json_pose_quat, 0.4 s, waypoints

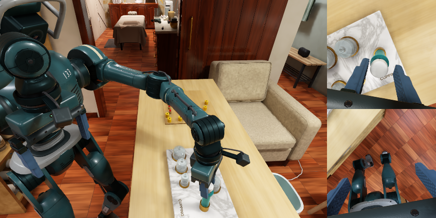R 341 -142 331, 0 0 -100, 0 -100 0, 110. L 627 59 138, 14 1 -99, -7 -100 -2, 42. Base. Camera 667 -290 637, -39 72 -57, 88 48 0
{"right": {"position": [0.341, -0.142, 0.331], "rotation": [0.001, -1.000, 0.001, 0.000], "gripper": 0.110}, "left": {"position": [0.627, 0.059, 0.138], "rotation": [0.009, -0.997, 0.035, -0.070], "gripper": 0.042}, "base": [0.000, 0.000, 0.000]}

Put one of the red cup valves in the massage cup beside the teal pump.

{"right": {"position": [0.342, -0.142, 0.331]}, "left": {"position": [0.614, 0.076, 0.167], "rotation": [0.011, -0.997, 0.029, -0.069], "gripper": 0.032}}
